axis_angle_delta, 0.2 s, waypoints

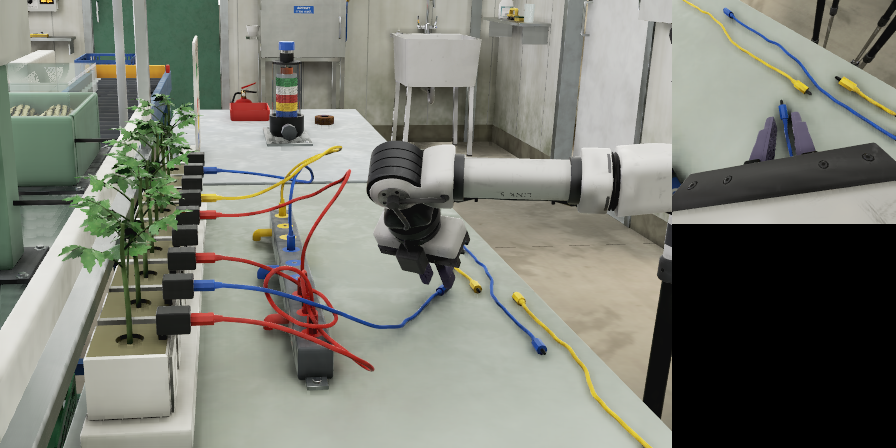R 704 5 34, -50 -40 -77, -62 78 0, 22. Base. Camera 1233 958 432, -35 -89 -29, -93 36 2

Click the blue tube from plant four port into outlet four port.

position: -0.9 -0.8 -1.0; rotation: -0.46 0.52 0.72 0.4
base: 0.0 0.0 0.0
